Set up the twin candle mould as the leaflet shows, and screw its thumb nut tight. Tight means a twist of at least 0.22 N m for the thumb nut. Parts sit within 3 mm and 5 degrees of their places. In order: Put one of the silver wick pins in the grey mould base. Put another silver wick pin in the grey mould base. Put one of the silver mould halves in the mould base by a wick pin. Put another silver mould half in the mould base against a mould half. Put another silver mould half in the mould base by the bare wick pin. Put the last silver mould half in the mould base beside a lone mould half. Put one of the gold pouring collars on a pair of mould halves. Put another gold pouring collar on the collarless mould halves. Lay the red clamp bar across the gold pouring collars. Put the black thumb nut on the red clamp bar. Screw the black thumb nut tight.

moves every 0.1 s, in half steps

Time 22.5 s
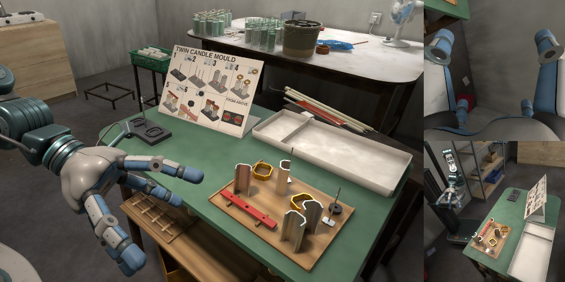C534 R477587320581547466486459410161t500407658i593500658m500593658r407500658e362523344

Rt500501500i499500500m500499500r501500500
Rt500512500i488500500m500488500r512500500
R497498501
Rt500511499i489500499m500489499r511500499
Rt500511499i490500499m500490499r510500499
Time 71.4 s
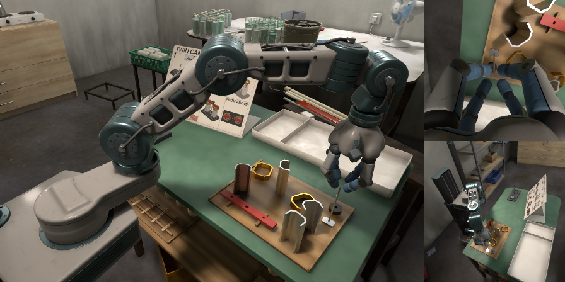C534 R575613373500600500472500596021t500480657i520500657m500520657r480500657e503546381

R500512500
R502524501
R502534501
R500536500
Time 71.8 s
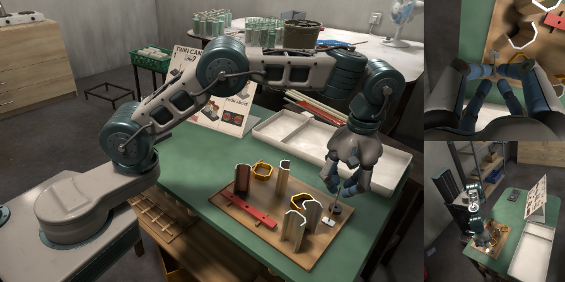C534 R575618373500600500472500596021t500480657i520500657m500520657r480500657e503547381

R500532500
R500524500
hold
hold
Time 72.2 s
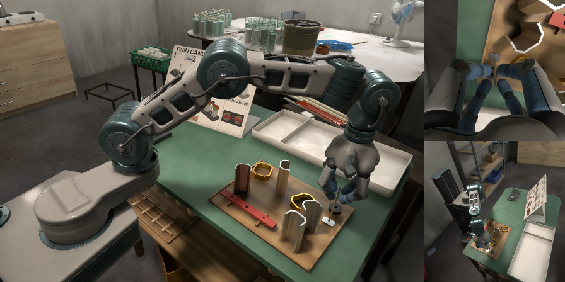C534 R575623373500600500472500596021t500480657i520500657m500520657r480500657e504549381

hold
R500500500t500504500i495500500m500495500r504500500
hold
Rt500504500i495500500m500495500r505500500
Rt500505500i495500500m500495500r505500500
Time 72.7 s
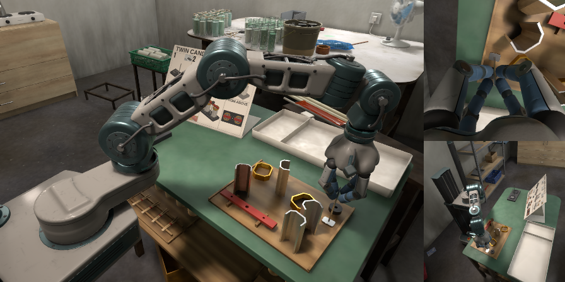C534 R575623373500600500472500596013t500484657i516500658m500515657r484500657e504549381

Ri495500500m500495500r505500500
Rt500505500i495500500m500495500r505500500
Rt500505500i495500500m500495500r505500500
Rt500505500i494500500m500494500r506500500
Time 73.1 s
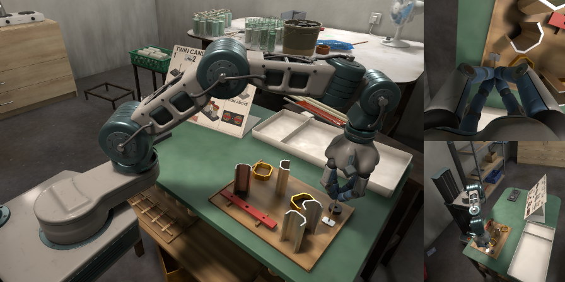C534 R575623373500600500472500596005t500488658i512500658m500512658r488500658e504549381

Rt500506499i494500499m500494499r507500499
Rt500504497i494500496m500493496r506500496
Rt500507495i487500492m500487492r512500492
Rt500511493i481500488m500481488r517500489
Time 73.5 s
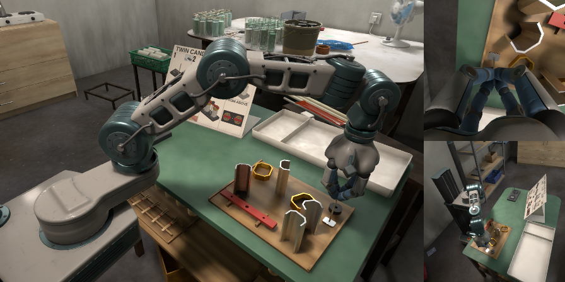C534 R575623373500600500472500596000t500491657i509500658m500509658r490500658e504549381

Rr518500489
Rt500511494
R500494500i482500488m500481488
R500486500i481500488r518500489
